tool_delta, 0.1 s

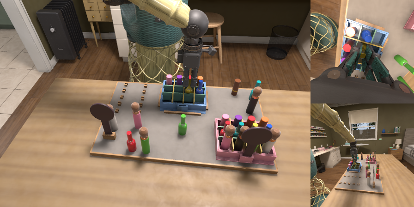R 107 565 652, 0 100 -1, -14 -1 -99, 13. Camera 679, -3 72 69, 100 5 0

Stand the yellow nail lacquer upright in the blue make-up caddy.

R500500501500500500515
